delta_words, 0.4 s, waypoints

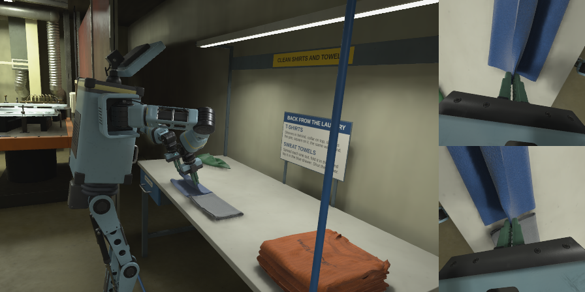R -97 521 1560, 29 94 16, 84 -33 43, 4. L -217 520 1782, 32 94 9, -84 33 -43, 6. Base. Camera 1404, 1 20 98, 100 -6 0

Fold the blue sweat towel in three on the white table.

R left 27 down 37 near 13 tipaway 2 tipright 5 close 4 L left 26 down 36 near 15 tipaway 2 tipright 5 open 1 B500500500
